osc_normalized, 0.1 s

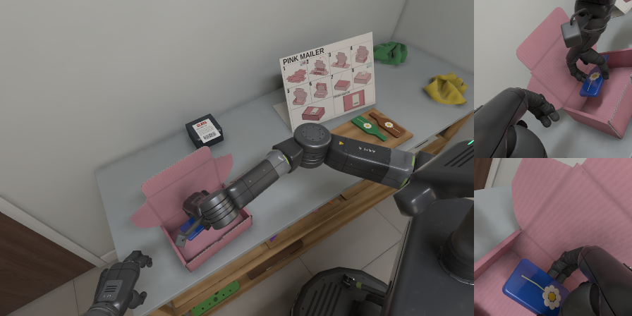R 600 102 853, 0 0 -100, 98 -21 1, 48, tips 15 17 124, 23 80 125, 6 80 125, -11 43 56, -22 42 51. L 584 308 941, 15 -21 -97, -55 79 -26, 50, tips 15 -15 124, 23 -79 125, 7 -79 125, -10 -40 66, -21 -39 59. Base. Camera 283 287 1561, 39 -49 -78, -84 -54 -8

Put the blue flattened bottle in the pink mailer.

[-0.002, -0.010, -0.101, 0.000, 0.000, 0.000, 0.31, 0.000, 0.000, 0.000, 0.000, 0.000, 0.000, 0.000, 0.000, 0.000, 0.000, 0.000, 0.000, 0.000, 0.000, 0.000, 0.000, 0.000, 0.000, 0.000, 0.000, 0.000, -0.03, 0.000, 0.000, 0.000, 0.000, 0.000, 0.000, 0.000, 0.000, 0.000, 0.000, 0.000, 0.000, 0.000, 0.000, 0.000, 0.000, 0.000, 0.000]
